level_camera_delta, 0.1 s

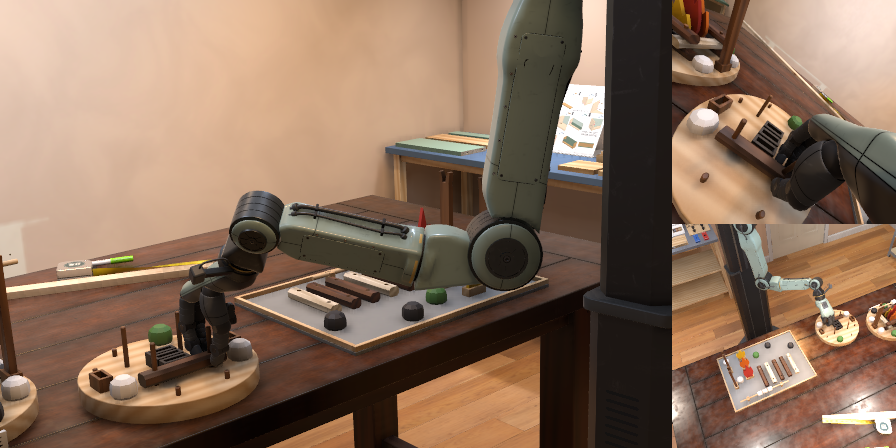R -221 539 1347, -2 100 2, -63 -3 78, 19, tips 20 38 148, 30 76 149, 8 76 149, -14 47 74. Base. Camera 1504, -1 25 97, 100 5 0

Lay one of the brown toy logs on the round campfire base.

R501504500500500500485t502522493i498488496m499489495r500500500 B500500500
